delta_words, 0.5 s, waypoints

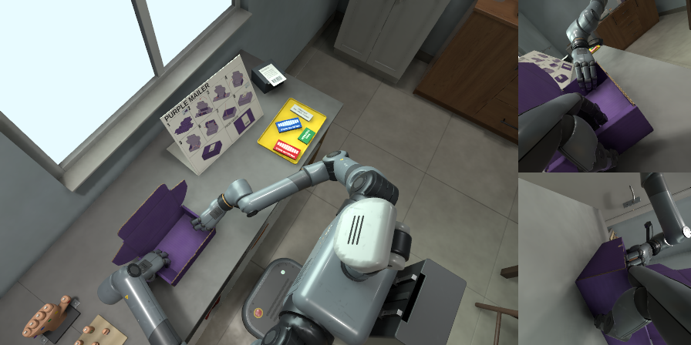R -145 1212 374, -55 82 13, -49 -20 -85, 5, tips 17 35 123, 24 56 124, 6 58 124, -14 59 121. L -271 1194 194, 3 100 3, -56 4 -83, 31, tips 17 -23 124, 26 -70 125, 6 -71 125, -15 -71 121. Camera 1232, 6 90 44, 100 -6 0

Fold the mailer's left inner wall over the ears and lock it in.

R right 2 down 19 away 3 tipaway 2 tipleft 2 close 5t501514495i499493498m500499499r500497499 L left 1 down 9 away 1 tipnear 4 tipleft 2 close 1t500500500i500500500m500500500r500500500
